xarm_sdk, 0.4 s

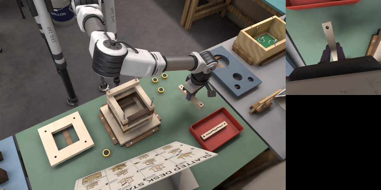R 678 259 71, 0 0 -100, 14 -99 0, 19. Base. Camera 980 -242 841, -45 34 -83, 53 84 6
arm.set_servo_cartesian([678.2, 259.3, 70.5, -179.7, 0.1, 7.8])
arm.set_gripper_position(149)
base.move(0.0, 0.0, 0.0)

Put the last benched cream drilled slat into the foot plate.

arm.set_servo_cartesian([676.7, 225.4, 165.8, -179.6, 0.2, 30.6])
arm.set_gripper_position(2)
base.move(0.1, 0.0, 0.0)
